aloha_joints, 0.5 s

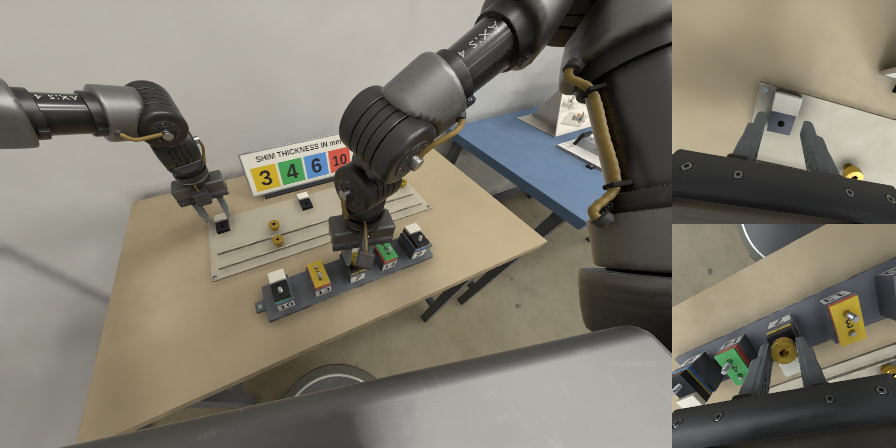R joints 125 10 -117 133 -52 12 28, 365 -100 947, 0 0 -100, -2 100 0, 29. L joints 110 23 -124 86 -65 20 -12, 589 239 903, 0 0 -100, 26 -96 0, 42. Torso joints 673. Base. Head -10 50. Camera 125 -13 1363, 63 -11 -77, -17 -99 0
[1.925, 0.398, -2.172, 1.509, -1.133, 0.352, -0.214, 0.38, 2.184, 0.174, -2.050, 2.330, -0.907, 0.214, 0.492, 0.27, 0.673, 0.000, 0.000, 0.000, -0.173, 0.881]

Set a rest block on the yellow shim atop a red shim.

[1.924, 0.398, -2.172, 1.508, -1.133, 0.352, -0.214, 0.38, 2.182, 0.176, -2.043, 2.331, -0.915, 0.214, 1.618, 0.00, 0.673, 0.000, 0.000, 0.001, -0.175, 0.881]
